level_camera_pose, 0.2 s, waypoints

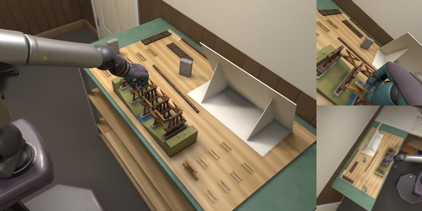R -87 692 722, 1 100 1, 77 -2 64, 1, tips 15 39 124, 20 56 125, 4 55 124, -10 40 66, -21 39 59. Base. Camera 861, 0 74 67, 100 0 0
R478673431501600501577498564001t500500500i500500500m500500500r500500500l500500500 B500500500

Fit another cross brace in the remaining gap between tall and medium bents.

R478674431501600501577498564000t500510496i500495498m501495497
